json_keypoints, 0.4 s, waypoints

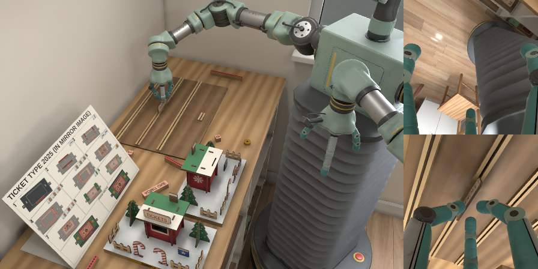R 330 -672 73, 0 0 -100, -50 87 0, 20, tips 0 -18 147, 15 9 146, -16 9 146. L 310 89 317, 0 0 -100, 0 -100 0, 142, tips 0 82 147, 71 -41 147, -71 -41 147. Base. Camera 1062 436 1053, -48 -56 -67, -76 65 0
{"right": {"points": [330.1, -672.3, 192.5, 339.5, -689.4, 72.5, 319.7, -655.2, 72.5], "thumb": [0.0, -17.6, 146.7], "index": [15.3, 9.0, 146.5], "middle": [-15.7, 8.8, 146.4]}, "left": {"points": [310.1, 88.8, 436.8, 309.9, 8.0, 316.6, 309.8, 170.1, 316.9], "thumb": [0.0, 82.0, 146.6], "index": [71.1, -41.0, 146.5], "middle": [-71.1, -41.0, 146.5]}, "base": [0.0, 0.0, 0.000]}

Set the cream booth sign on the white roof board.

{"right": {"points": [330.3, -672.6, 176.5, 339.6, -689.5, 56.4, 320.0, -655.6, 56.5], "thumb": [0.0, -15.6, 146.7], "index": [13.8, 8.0, 146.5], "middle": [-14.3, 7.8, 146.3]}, "left": {"points": [309.9, 88.6, 436.8, 309.7, 7.8, 316.6, 309.7, 169.9, 317.0]}, "base": [-0.2, -0.1, 0.000]}
